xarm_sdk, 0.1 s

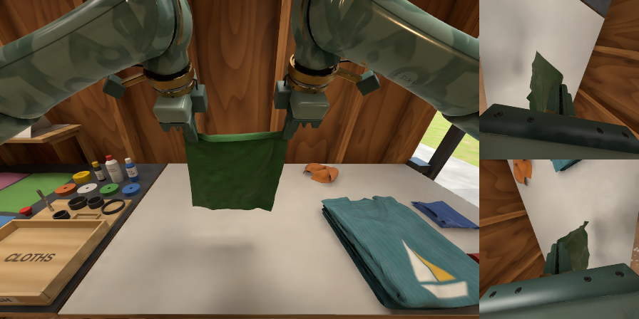R 540 -104 1204, 50 1 -87, -87 0 -50, 3. L 540 104 1198, 50 0 -87, 87 0 50, 3. Base. Head 0 29. Camera 186 2 1329, 88 0 -48, 0 -100 0
right.set_servo_cartesian([540.0, -104.3, 1203.9, -150.1, 0.3, -89.9])
right.set_gripper_position(20)
left.set_servo_cartesian([539.6, 104.2, 1198.2, 150.0, 0.1, 90.2])
left.set_gripper_position(23)
base.move(0.0, 0.0, 0.0)
head.move(0.0, 28.7)

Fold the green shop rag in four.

right.set_servo_cartesian([540.6, -105.8, 1203.5, -150.1, 0.4, -89.9])
right.set_gripper_position(0)
left.set_servo_cartesian([540.2, 102.8, 1198.1, 150.0, 0.0, 90.2])
left.set_gripper_position(43)
base.move(-5.0, 26.6, 0.0)
